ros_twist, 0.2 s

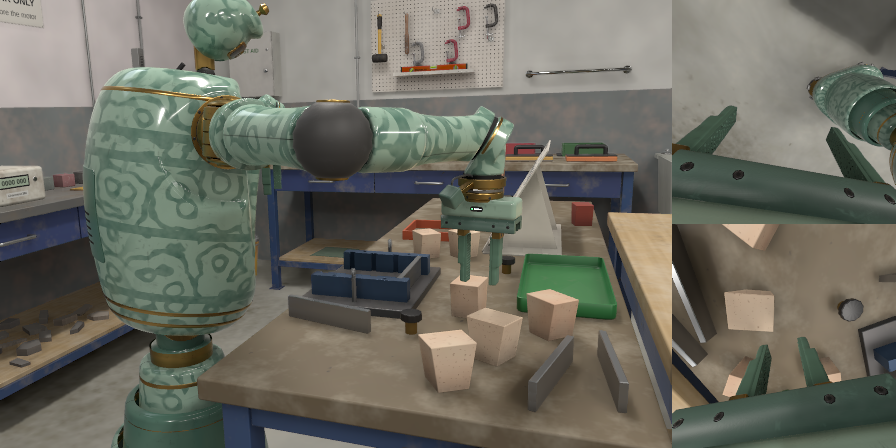R 390 -470 112, -1 1 -100, -58 81 1, 34. L 336 377 160, 0 -1 -100, -53 -85 0, 110. Base. Camera -157 -1169 368, 40 90 -19, 91 -41 -3

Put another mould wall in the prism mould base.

right_twist: {linear: {x: -0.028, y: -0.223, z: -0.002}, angular: {x: -0.04, y: -0.02, z: -0.15}}
right_gripper: {position: 0.034}
left_twist: {linear: {x: 0.000, y: 0.000, z: 0.000}, angular: {x: 0.00, y: 0.00, z: 0.00}}
left_gripper: {position: 0.110}
cmd_vel: {linear: {x: 0.000, y: 0.000}, angular: {z: 0.00}}
